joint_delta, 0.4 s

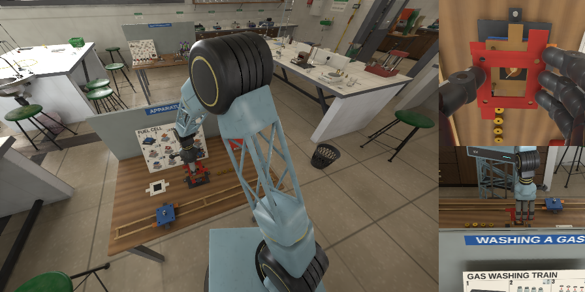R joints -37 30 -1 114 2 35 16, 544 349 915, 0 1 -100, 95 31 0, 63, tips 0 -44 176, 30 43 178, 0 43 178, -30 43 178. Torso joints 492. Camera 21 201 1644, 69 -2 -73, -3 -100 0

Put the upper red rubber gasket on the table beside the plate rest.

R454441502597497463549485t500513497i500493499m500493499r500493499
